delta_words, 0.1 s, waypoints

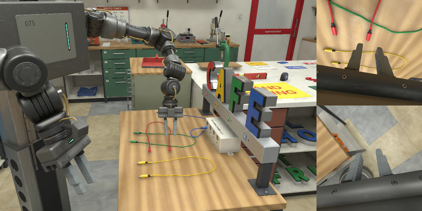R -166 384 467, 39 91 -12, -31 0 -95, 28. L 58 557 1025, 1 94 -34, 100 0 3, 28. Base. Camera 637, 0 38 93, 100 0 0

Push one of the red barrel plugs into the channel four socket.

R right 1 L left 2 down 20 away 2 cw 1 B500500500
